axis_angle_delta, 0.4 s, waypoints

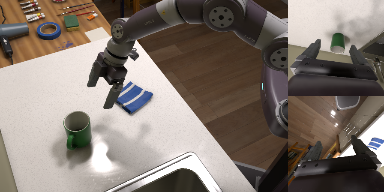R 327 -244 279, 0 0 -100, 0 100 0, 94. L 626 229 145, 26 32 -91, -78 63 0, 94. Camera 352 793 857, 15 -64 -76, -96 -29 5

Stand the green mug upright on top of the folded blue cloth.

right position: 0.0 0.0 0.0
left position: 2.7 5.7 -0.4; rotation: 0.67 -0.73 0.16 0.3
